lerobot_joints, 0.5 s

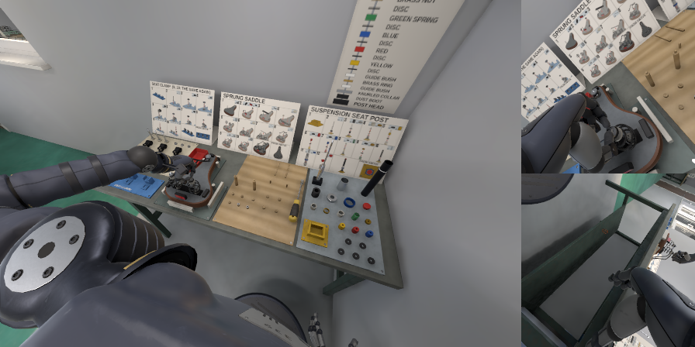R joints -50 12 -5 99 125 -31 135, 229 -163 702, 95 -2 -30, -5 97 -22, 96, tips 15 -12 123, 21 106 124, 4 106 125, -13 107 122, -28 104 102. L joints 99 116 -120 124 52 -42 37, 343 503 925, 0 0 -100, -97 -24 0, 0, tips 17 -35 106, 19 -56 108, 7 -43 74, -10 -40 66, -21 -39 60. Torso joints 740. Head 32 49. Camera 116 41 1449, 56 35 -75, 52 -85 0
{"right_j1.pos": -50.0, "right_j2.pos": 11.8, "right_j3.pos": -5.0, "right_j4.pos": 99.5, "right_j5.pos": 125.1, "right_j6.pos": -31.3, "right_j7.pos": 134.7, "right_grip.pos": 100, "right_thumb_x.pos": 15.0, "right_thumb_y.pos": -12.1, "right_thumb_z.pos": 123.1, "right_index_x.pos": 21.1, "right_index_y.pos": 105.7, "right_index_z.pos": 124.2, "right_middle_x.pos": 4.0, "right_middle_y.pos": 106.3, "right_middle_z.pos": 125.3, "right_ring_x.pos": -12.5, "right_ring_y.pos": 106.7, "right_ring_z.pos": 121.6, "right_little_x.pos": -28.1, "right_little_y.pos": 104.4, "right_little_z.pos": 102.2, "left_j1.pos": 98.9, "left_j2.pos": 116.2, "left_j3.pos": -119.9, "left_j4.pos": 123.6, "left_j5.pos": 52.2, "left_j6.pos": -42.0, "left_j7.pos": 36.8, "left_grip.pos": 0, "left_thumb_x.pos": 17.3, "left_thumb_y.pos": -35.0, "left_thumb_z.pos": 106.5, "left_index_x.pos": 18.6, "left_index_y.pos": -56.2, "left_index_z.pos": 107.6, "left_middle_x.pos": 6.6, "left_middle_y.pos": -43.4, "left_middle_z.pos": 73.7, "left_ring_x.pos": -9.7, "left_ring_y.pos": -40.0, "left_ring_z.pos": 65.8, "left_little_x.pos": -21.5, "left_little_y.pos": -38.8, "left_little_z.pos": 59.6, "t1.pos": 739.6, "pan.pos": 31.6, "tilt.pos": 48.7}

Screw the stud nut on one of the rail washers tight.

{"right_j1.pos": -50.0, "right_j2.pos": 11.7, "right_j3.pos": -4.9, "right_j4.pos": 99.6, "right_j5.pos": 124.8, "right_j6.pos": -31.3, "right_j7.pos": 135.0, "right_grip.pos": 100, "right_thumb_x.pos": 14.9, "right_thumb_y.pos": -12.0, "right_thumb_z.pos": 123.1, "right_index_x.pos": 21.1, "right_index_y.pos": 105.6, "right_index_z.pos": 124.2, "right_middle_x.pos": 3.9, "right_middle_y.pos": 106.3, "right_middle_z.pos": 125.3, "right_ring_x.pos": -12.6, "right_ring_y.pos": 106.7, "right_ring_z.pos": 121.6, "right_little_x.pos": -28.2, "right_little_y.pos": 104.3, "right_little_z.pos": 102.2, "left_j1.pos": 83.6, "left_j2.pos": 112.7, "left_j3.pos": -108.9, "left_j4.pos": 115.5, "left_j5.pos": 87.6, "left_j6.pos": -30.0, "left_j7.pos": -9.8, "left_grip.pos": 0, "left_thumb_x.pos": 18.8, "left_thumb_y.pos": -41.5, "left_thumb_z.pos": 103.1, "left_index_x.pos": 20.1, "left_index_y.pos": -49.3, "left_index_z.pos": 104.3, "left_middle_x.pos": 6.5, "left_middle_y.pos": -43.5, "left_middle_z.pos": 68.4, "left_ring_x.pos": -9.7, "left_ring_y.pos": -40.0, "left_ring_z.pos": 60.5, "left_little_x.pos": -21.0, "left_little_y.pos": -38.8, "left_little_z.pos": 54.4, "t1.pos": 739.0, "pan.pos": 31.6, "tilt.pos": 48.7}
